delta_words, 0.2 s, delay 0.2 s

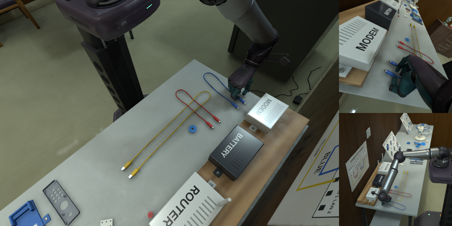R 260 608 448, 11 98 -16, -82 0 -57, 10, tips 18 29 106, 18 64 108, 6 43 74, -10 40 66, -22 39 60. Base. Camera 621, -6 85 53, 100 7 0

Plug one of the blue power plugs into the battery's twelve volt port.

R down 1 tipaway 0 close 1t500500500i500500500m500500500r500500500l501500500
